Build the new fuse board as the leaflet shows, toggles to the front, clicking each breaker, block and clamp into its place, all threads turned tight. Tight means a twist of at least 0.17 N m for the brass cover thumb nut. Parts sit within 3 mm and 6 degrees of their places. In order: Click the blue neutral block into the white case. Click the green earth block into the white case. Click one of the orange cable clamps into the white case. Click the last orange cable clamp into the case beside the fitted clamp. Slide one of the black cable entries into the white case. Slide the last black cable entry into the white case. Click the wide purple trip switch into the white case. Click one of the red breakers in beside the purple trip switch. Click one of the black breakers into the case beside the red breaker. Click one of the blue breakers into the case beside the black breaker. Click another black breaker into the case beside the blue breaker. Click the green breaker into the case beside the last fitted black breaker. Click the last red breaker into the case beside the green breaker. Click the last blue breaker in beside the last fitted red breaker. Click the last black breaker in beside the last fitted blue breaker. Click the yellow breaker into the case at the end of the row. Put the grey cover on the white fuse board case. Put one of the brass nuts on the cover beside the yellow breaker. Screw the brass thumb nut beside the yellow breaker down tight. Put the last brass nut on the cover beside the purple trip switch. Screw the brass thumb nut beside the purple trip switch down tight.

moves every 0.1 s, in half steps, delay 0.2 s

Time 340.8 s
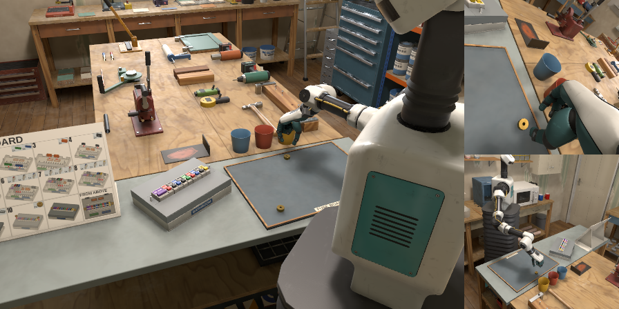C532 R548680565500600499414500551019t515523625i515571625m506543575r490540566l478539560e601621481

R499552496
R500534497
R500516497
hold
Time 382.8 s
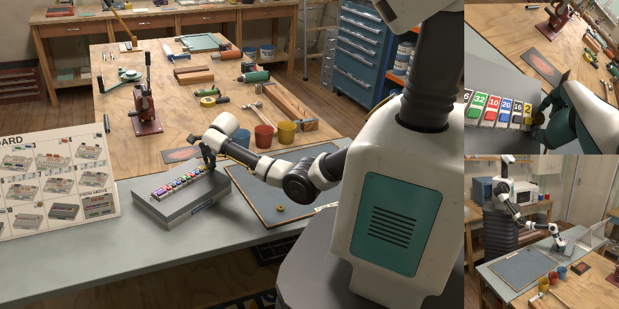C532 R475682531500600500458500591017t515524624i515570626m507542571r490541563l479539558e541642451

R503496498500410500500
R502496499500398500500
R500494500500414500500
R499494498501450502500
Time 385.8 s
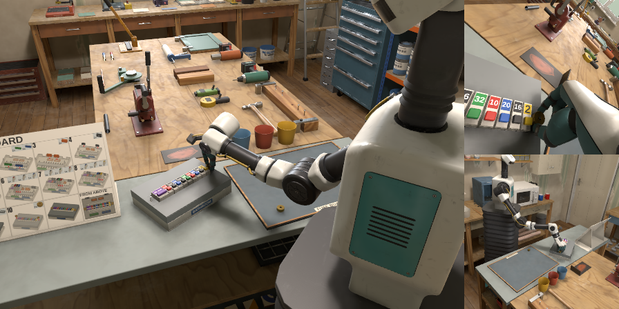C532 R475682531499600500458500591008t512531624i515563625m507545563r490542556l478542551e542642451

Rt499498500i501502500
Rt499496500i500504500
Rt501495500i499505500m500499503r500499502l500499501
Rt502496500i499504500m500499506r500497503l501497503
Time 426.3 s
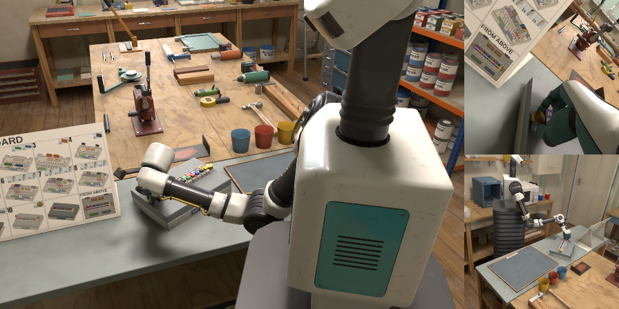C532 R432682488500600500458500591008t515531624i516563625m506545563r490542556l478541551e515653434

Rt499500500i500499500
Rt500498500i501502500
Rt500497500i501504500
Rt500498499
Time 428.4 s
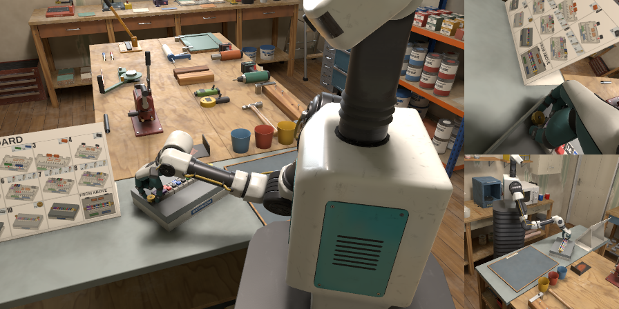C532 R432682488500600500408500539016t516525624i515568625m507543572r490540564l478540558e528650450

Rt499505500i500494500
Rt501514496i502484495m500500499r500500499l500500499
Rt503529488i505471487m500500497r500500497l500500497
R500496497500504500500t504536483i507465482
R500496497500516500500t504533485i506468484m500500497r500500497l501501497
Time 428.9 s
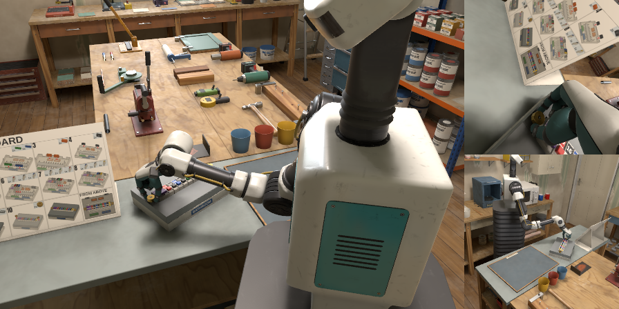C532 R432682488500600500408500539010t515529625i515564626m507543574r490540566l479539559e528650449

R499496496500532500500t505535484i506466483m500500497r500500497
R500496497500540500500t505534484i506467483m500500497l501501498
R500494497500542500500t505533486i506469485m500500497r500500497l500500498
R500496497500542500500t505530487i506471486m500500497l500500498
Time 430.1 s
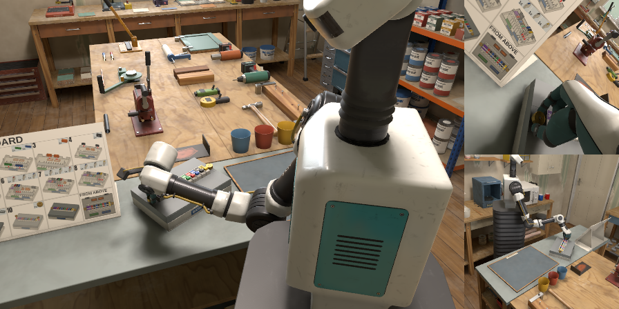C532 R432682488500600500454500589009t514530624i519563626m507545563r490541557l478542551e516654435

Rt514536482i496465479r500501499
R499494498500500500500t515537481i501463479
Rt507521493i501479492
Rt497501500i503498500r500499500
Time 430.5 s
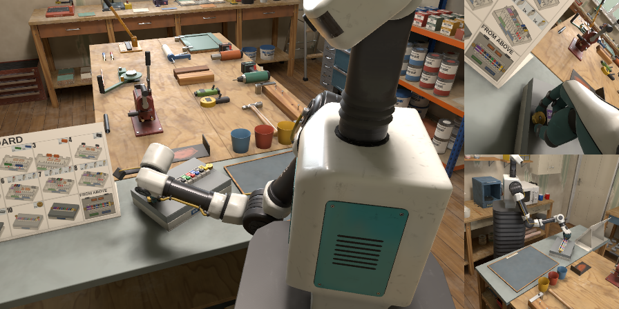C532 R432682488500600500458500591008t510531624i518562625m507545563r490542556l478542551e514653434

Rt497499499i504501500
Rt497498499i505503500
Rt500496499i501505500m500499503r500499502l500499501
Rt503496500i497506500m500499507r500499504l500500503
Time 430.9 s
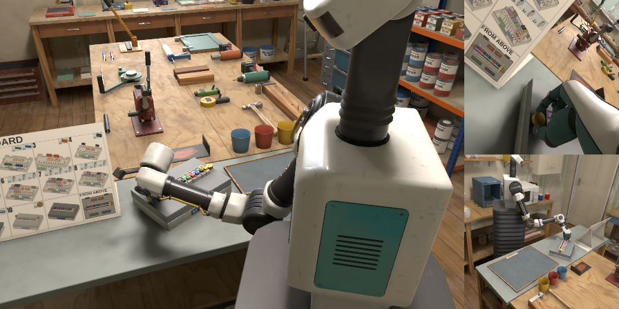C532 R432682488500600500458500591011t510528624i519563626m507545563r490542556l478542551e514653434

R503498498t505498501i496503500m499499508r500499507l500499503
Ri497501500m499500506l501498506
Ri497500500m500500505r500500504
Rt501500500m500500503r500500502l500500503
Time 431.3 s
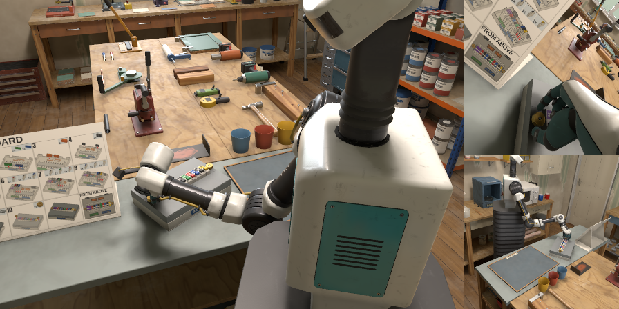C532 R432682488500600500458500591017t512524624i518569626m507543569r490540560l478541554e514653434

Rr500500502l500500502
Rt501500500r500500502
R502496499500480500500
R502496499500446500500
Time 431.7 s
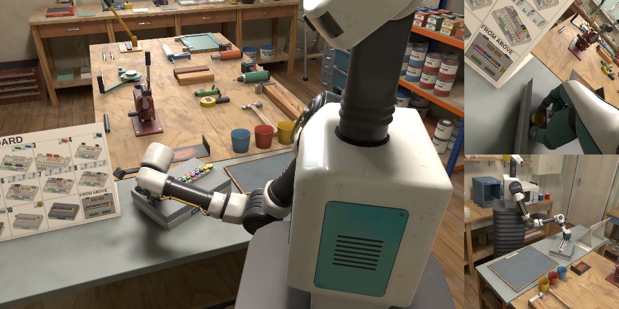C532 R432682488500600500458500591017t514524624i515570626m506543574r490540565l478539559e514653434

R502496499500420500500m500500501
R502496499500408500500
R500496497498424501500
R500496497500458503500
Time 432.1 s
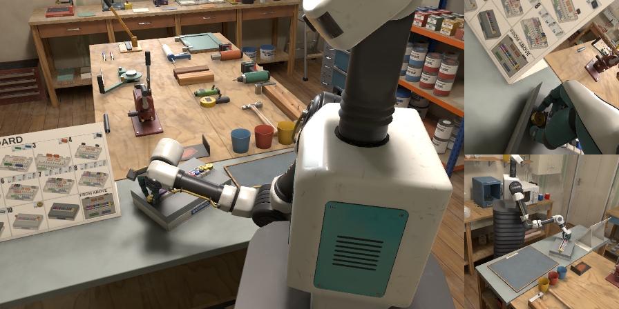C532 R432682488501600500427500568017t515524624i515570626m506543574r490540566l479539559e521653440

hold
hold
R500496497500500500500
Rt500504500i500494499
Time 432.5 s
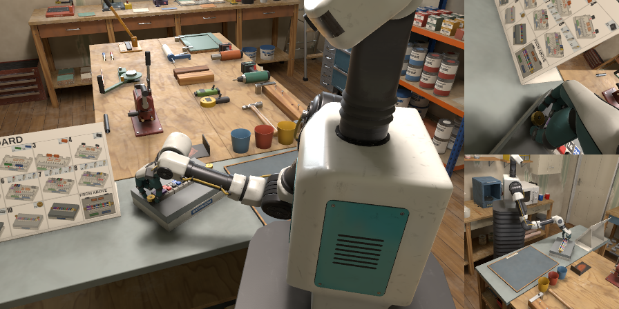C532 R432682488500600500412500547017t515524624i515570626m506543574r490540566l479539559e526651447

R502496499
Rt500504500i500494500
Rt500504500i500496500
Rt500504499i500496499
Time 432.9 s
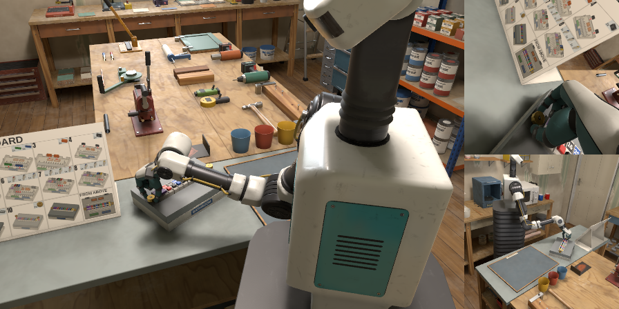C532 R432682488500600500412500547012t515528624i515565625m506543574r490540566l479539559e527651447

Rt501516495i502485494m500500497r500500498l500500498
R500496497500506500500t503526490i505475489r500500497l501500497
R500496497500534500500t503529489i505472488m500500497r500500497
R500496497500566500500t503529489m500500497r500500497l501501497
R499496496500586500500t505528489m500500497r500500497
R499496496502586499500t508529489m500500497r500500497l500500498
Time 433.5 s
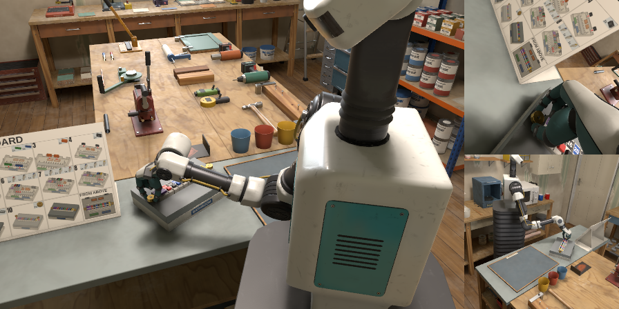C532 R432682488500600500416500554008t514530624i521563625m506543571r490540563l479539557e525652446

R500496497502558499500t509529488m500500497r500500497l500500498
hold
Rt510529488m500500497r500501497l500501498
hold
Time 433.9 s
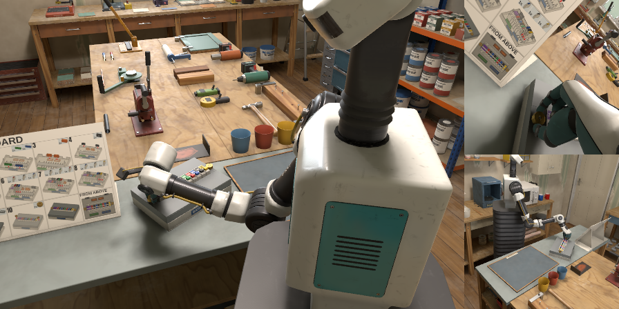C532 R432682488500600500454500589008t511531624i518563625m506543568r490540560l479540554e516653435

hold
Rt505515495i500486495
Rt499500500i500499500m500500501r500499501l500500501
Rt500498500i501502500
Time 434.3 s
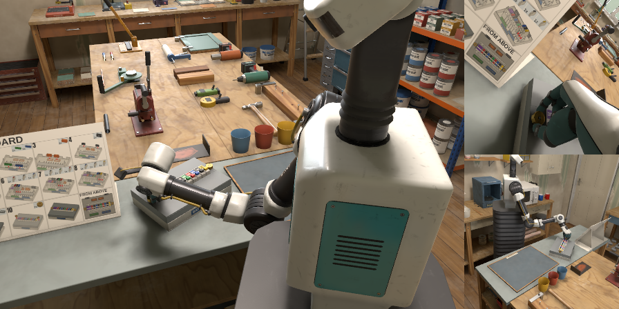C532 R432682488500600500456500590008t512530624i518563625m506543565r490541557l479541552e515653434

Rt500497500i501504500r500500501
hold
hold
R500496497t501497500i499500500m500500502r500500502l500499501
Rt502498500i498500500m500500505r500500504l501499504
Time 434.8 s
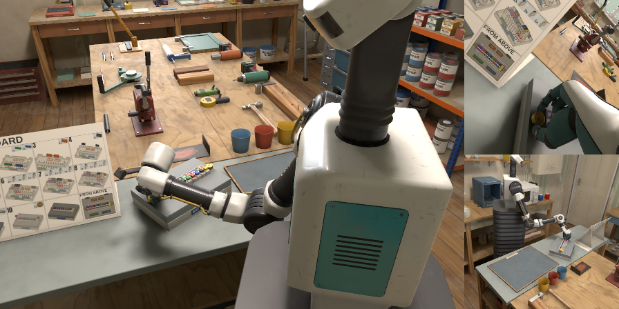C532 R432682488500600500456500590013t511527624i518567625m506543566r490540558l478541553e515653434

Rt503499500i498501500m500500506
Ri498501500m500500505r500500504l500499504
R502496499500480500500i499501500m500500502
R502496499500442500500m500500502l500500502
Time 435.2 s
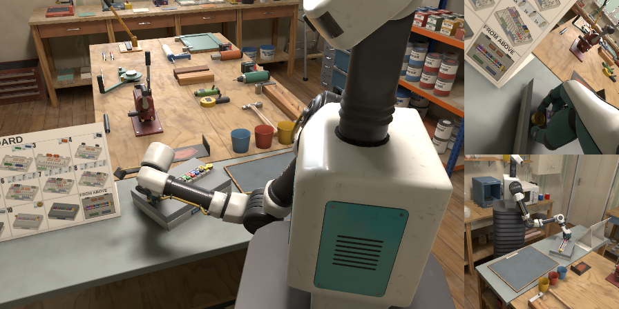C532 R432682488500600500456500590016t514525624i516568625m506543571r491540562l479540557e515653434

R502496499500410500500r500500502
R503496498498396501500
R503496498498416501500i499500500
R500494497500454503500
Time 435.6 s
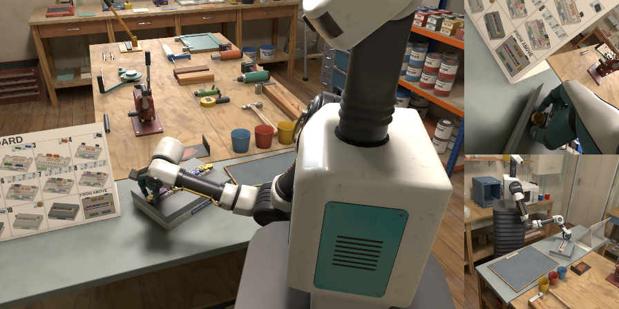C532 R432682488501600500423501564016t515525624i516568625m506543573r491540565l479539559e521653441

hold
Rt499500500
Rt499500501
Rt499504500i500496500
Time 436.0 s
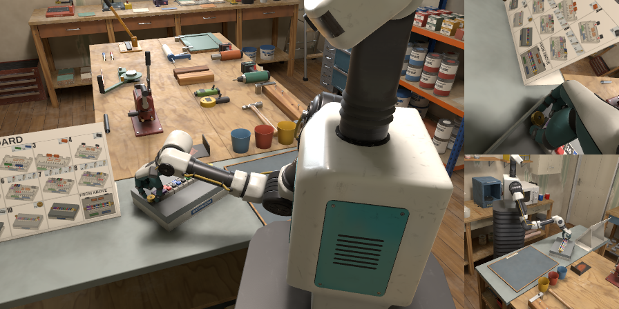C532 R432682488500600500408500539016t515525624i515569625m506543573r491540566l479539559e527650449

R502498499t500504500
R500498497t500505500i500496500
Rt500501500i500496500
Rt500499500i500498500
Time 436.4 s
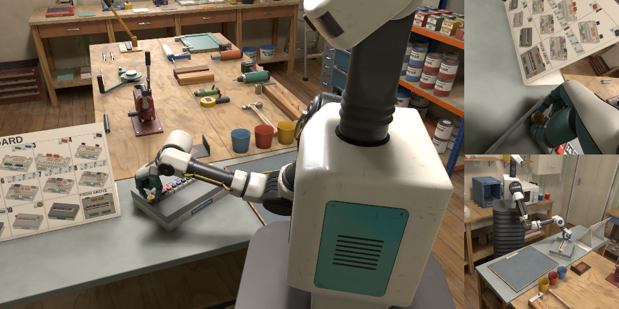C532 R432682488500600500408500539012t515528624i515566625m506543573r491540566l479539559e527650450

Rt501514496i502486496m500500499r500500499l500500499
R500498497500502500500t503530488i505472488m500500497r500500497l500500498
R500498497500516500500t505540481i507463480l501500497
R500496497500530500500m500500497r500500497
R499496496500540500500m500500497r499500497l501501498
R500496497502542499500t508538481i506464480m500500497l500500498
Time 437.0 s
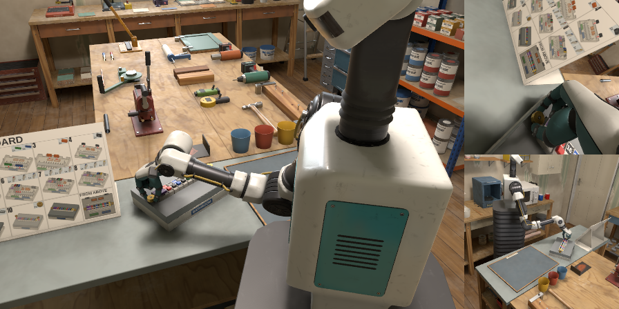C532 R432682488500600500410500543008t515530624i517563625m506543571r491540563l479540557e527651449

R502496499502544499500m500500497r500500497l500500498
R502496499500542500500
R502496499500542500500t512537482i506465481m500500497r500501497l500501498
R502496499500542500500i506466482m500500497l500501498
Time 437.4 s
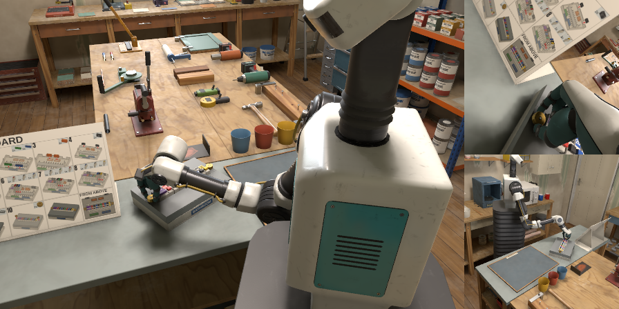C532 R432682487500600500425500566007t510531623i516562625m507543567r490540560l479540554e523653442

R502496499502544499500t513536483i506467483m500501498l500501498
R502496499502542499500t513535484i506468484m500501498r500501499
R502496499502528499500i505468484m500501499l500501499
Rt513534484i506469485m500501499r500501499
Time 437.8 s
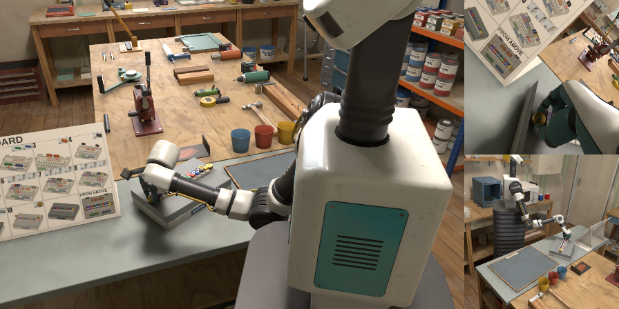C532 R432682488500600499447500585008t510531623i517562625m507544564r490541557l478541552e517654436

Rt514534485i506470486r499501499
hold
hold
Rt506518495i503484495
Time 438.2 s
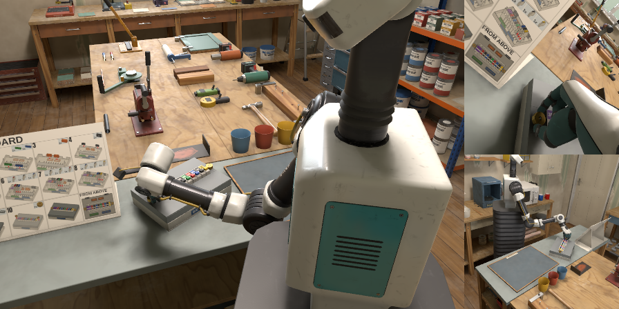C532 R432682488500600500457500590009t511530624i516562625m507545563r490542556l478542551e515653434

Rt496500500i501500500
Rt496498500i500502500r501500500
Rt498496499i500504500
Rt500496499i500504500
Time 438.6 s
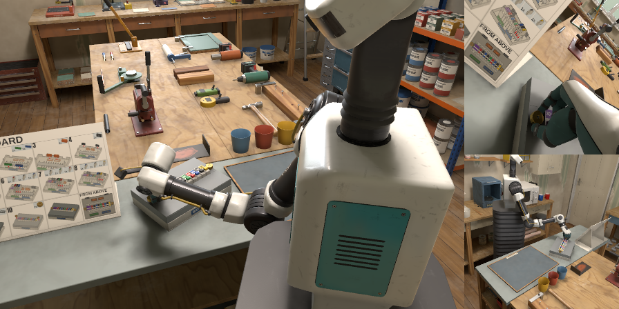C532 R433682488500600500457500591010t513529624i516563625m507545563r490542556l478542551e515653434

hold
Rt501497500i500501500m500499503r500499502l500499501
Rt502499501m500499507r500497503l500500503
Rt503500501m500498507r499499506l500499504
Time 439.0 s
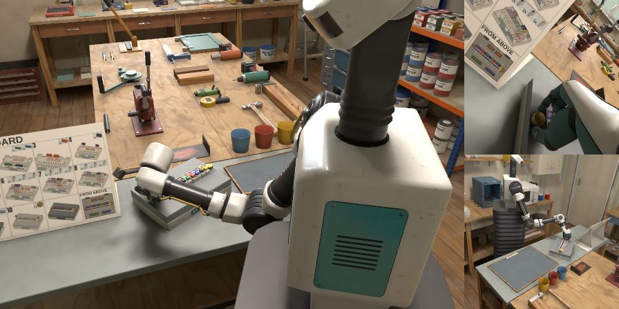C532 R432682488500600500457500591017t511525623i516568625m507545563r491542556l478542551e514653434

Ri499501500m500500506
Rm500500502r500499503l501497504
Rt501501500m500500502r500500502l501498503
R500496497500480500500m500500502r500500502l501499503
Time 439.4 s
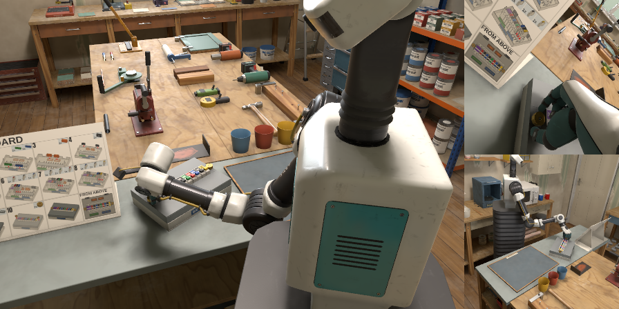C532 R432682488500600500457500590017t514524624i515568625m507543570r490540562l478541555e514653434

R502496499500446500500r500500502
R502496499500418500500m500500502r500500502
R503496498500408500500l500500501
R502494496498426501500
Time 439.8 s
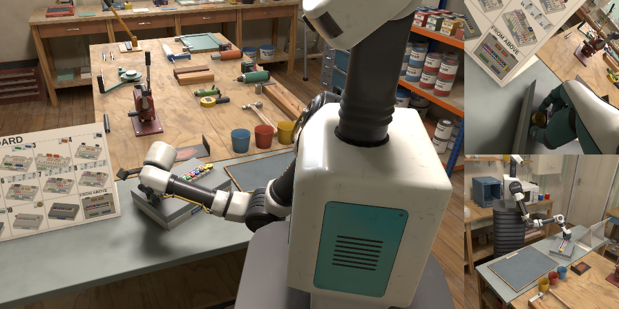C532 R432682488500600500444500583017t515525624i515569625m507543573r490540565l479539559e518653437

R500494497498458501500
hold
hold
hold
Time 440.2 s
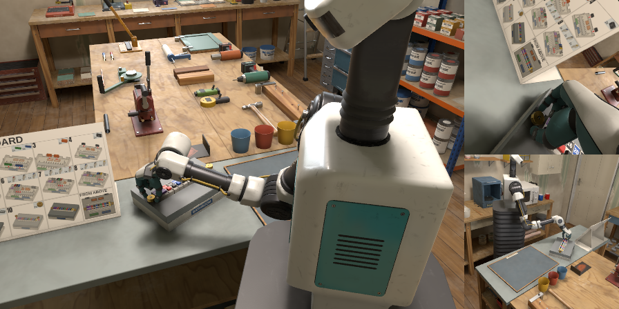C532 R432682488501600500412501547016t515525624i515569625m507543574r490540566l479539559e526651447

Rt500504500i500496500
R502498499501502502500
Rt500504500i500496500
Rt500499500i500496500
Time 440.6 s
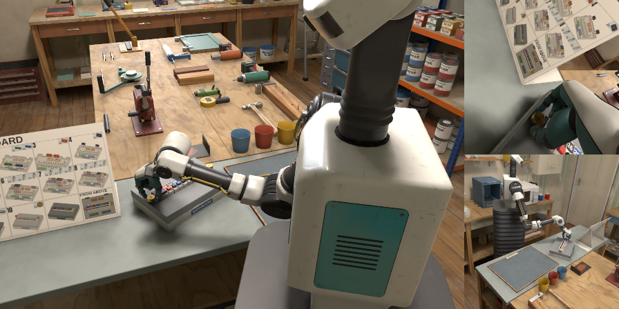C532 R432682488500600500411501546015t515526624i515568625m507543574r490540566l479539559e526651448

Ri500495500
R500496497500506500500t501506499i501495499
R500498497500534500500t502519495i503484494m500501498r500501498l500501498
R502498496500566500500t503529490i505474489m500500497r500500497l501500497
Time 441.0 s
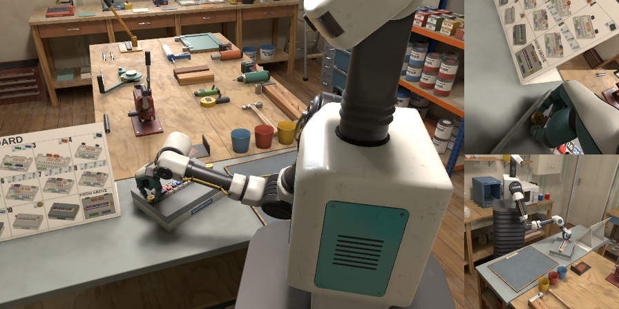C532 R432682488500600500412500547012t515526624i515564626m507543574r490540566l479539559e526651447

R499496496500586500500t504530488i505472487m500500497r500500497l501500497
R499496496500588500500t505530488m500500497r500500497l501501498
R499496496502560499500i502472487m500500497r500500497l501500498
Rt511528489m500500497r500500497l500500498
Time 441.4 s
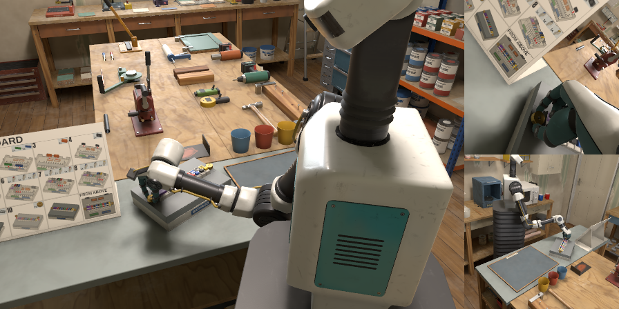C532 R432682488500600499440500580008t511530624i518563625m507543571r490540563l479539556e521653439

Rt514528489i503473488m500500497r500500497l500500498
hold
Rt516529488m500500497r500501498l500501498
Rt507515496i500485495m500500499r500500499l500500499
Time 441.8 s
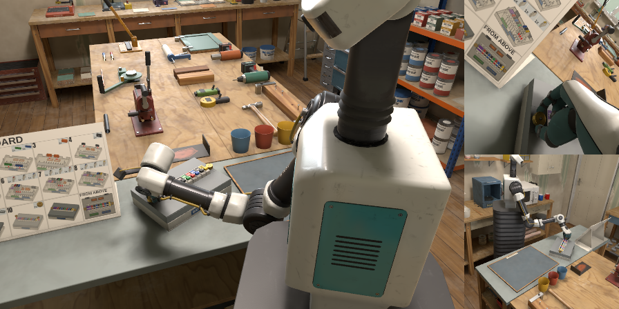C532 R432682488500600500456500590007t508531623i519562625m507543567r490540559l479540554e515653434

Rt498500500i499500500m500500501r500500501l500500501
Rt498498500i499502500m500500502
Rt500496500i499504500
Rt503492500i499506500m500500503r500500502l500500502
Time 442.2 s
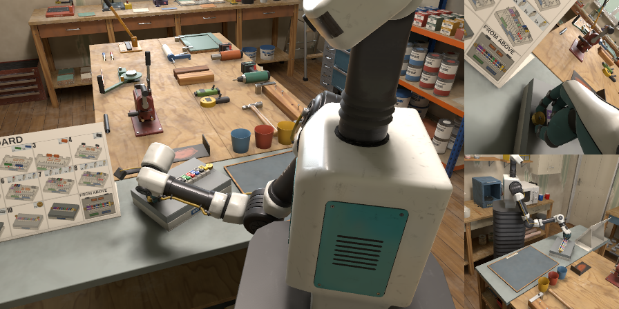C532 R432682488500600500456500590009t507530623i519564625m507543566r490540559l479540553e515653434

Rt505493501i498508500m500500505r500500503l501499503
Rt505496501i497503500m500500505r500500504l501498503
Rt505499501m499500504r500501503l500499503
Rr500500502l500500502
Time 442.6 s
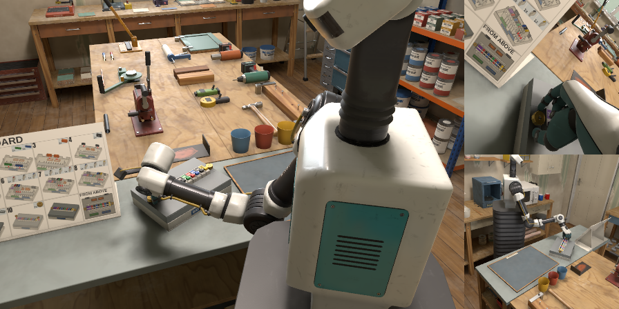C532 R432682488500600500456500590020t511523624i517571625m507543571r490540562l479539556e515653434

Rm500500502r500500502
Rl500500501
Rl500500501
R500490497500494500500
R500480497500480500500
R502468499500474500500
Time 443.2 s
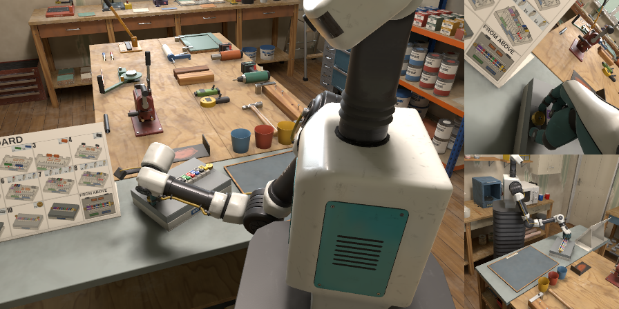C532 R432682488500600500456500590020t514522625i515570625m507543574r490540565l479539559e515653434

R502458499500480500500
R502456499500488500500
R500460497
R500472497
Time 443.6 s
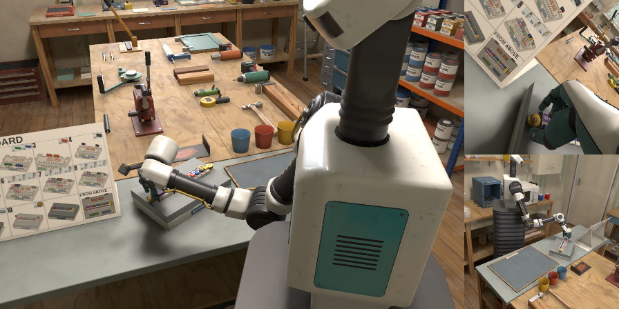C532 R432677488500600500445500583020t514522625i515570625m507543574r490540565l479539559e517653438

hold
hold
hold
B500500499
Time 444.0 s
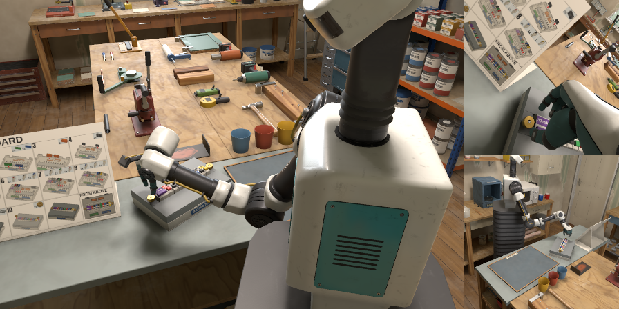C532 R432672488500600500442500582020t514522625i515570625m507543574r490540565l479539559e516652439

B500500489
B500500472
B499500457
B499500450
B499499454
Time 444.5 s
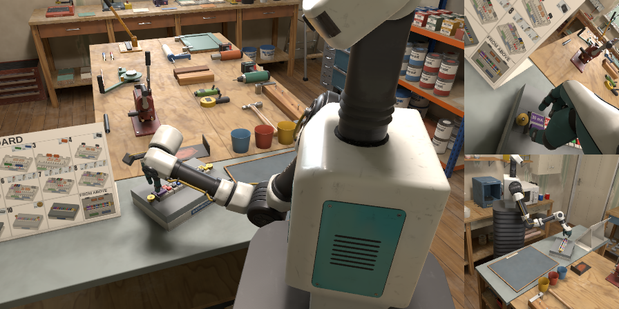C532 R437672492501600500446500584020t515522625i515570625m507543574r490540565l479539559e519652440

B500499467
hold
hold
hold
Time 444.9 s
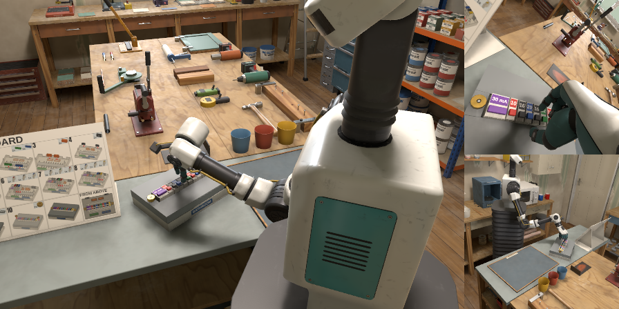C532 R455672503500600500457500590020t515522625i515570625m507543574r490540565l479539559e529652442

hold
hold
hold
R511496509500490500500
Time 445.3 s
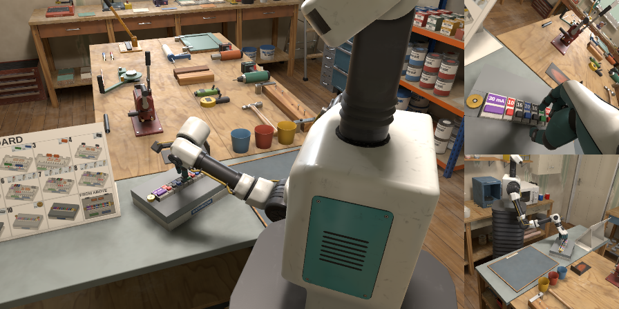C532 R455672504500600500457500590020t515522625i515570625m507543574r490540565l479539559e529652441

R520496525500480500500
R534496545500466500500
R546498558500454500500
R554496570500444500500
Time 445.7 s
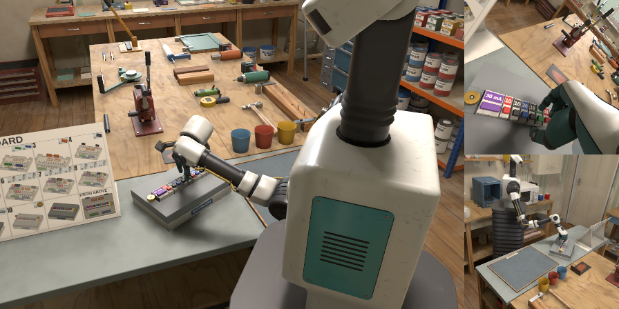C532 R457672506501600500452500588020t515522625i515570625m507543574r490540565l479539559e533651445

R559494573500440503500
R555494571500442503500
R549494563498448501500
R537492549500460500500
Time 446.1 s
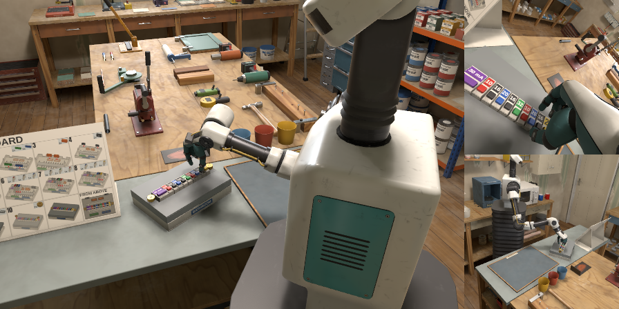C532 R467672519501600500424501565020t515522625i515570625m507543574r490540565l479539559e553640463

R527494535501472502500
R513496515
R506496505
hold
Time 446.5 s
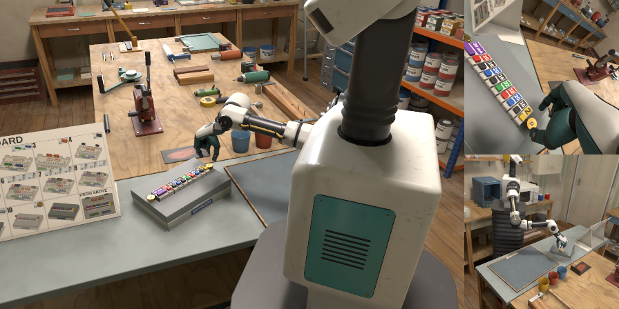C532 R475672530500600500409500541020t515522625i515570625m507543574r490540565l479539559e562627474

R500496497500500500500
hold
hold
R499514498t501504499i500498499
R499528498t501510498i501492498m500500498r500500499l500501499
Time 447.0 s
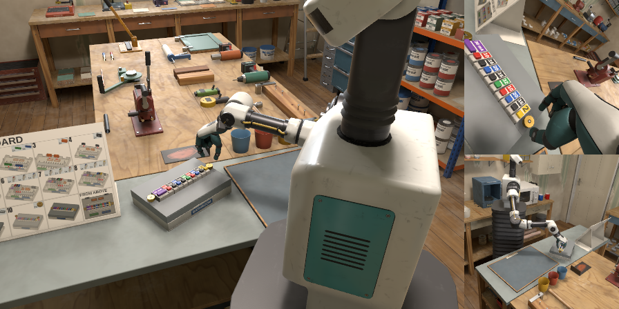C532 R475672531500600500408500539020t515522625i515570625m507543574r490540565l479539559e563626474

R500538497t501504500i500498500m500501500r499500500l501500500
R500534497t501508498i501493499m500500498r500500499l500500499
R500530497t499495501i499504501m500500501r500500501l500500501
R499520498
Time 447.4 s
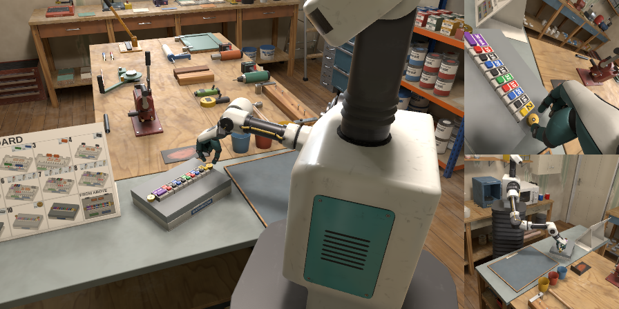C532 R476678531500600500408500539011t516529624i516566624m507544573r490540565l479539559e561629473

R500512497
hold
hold
hold
